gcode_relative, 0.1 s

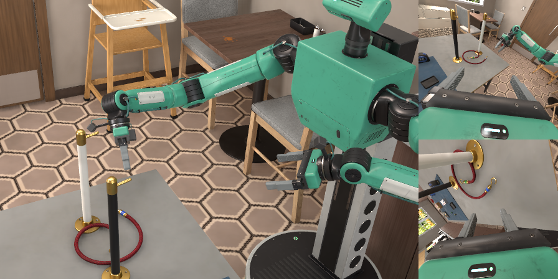R 714 -279 130, 16 61 -77, -38 -68 -62, 56. L 517 186 328, 51 -77 -38, -82 -57 8, 110. Camera 1410 1033 1209, -51 -66 -55, -81 58 6

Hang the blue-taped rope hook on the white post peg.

T1 G91 G1 X4.1 Y3.8 Z-6.2 A-0.3 B3.0 C-2.7 S52.9
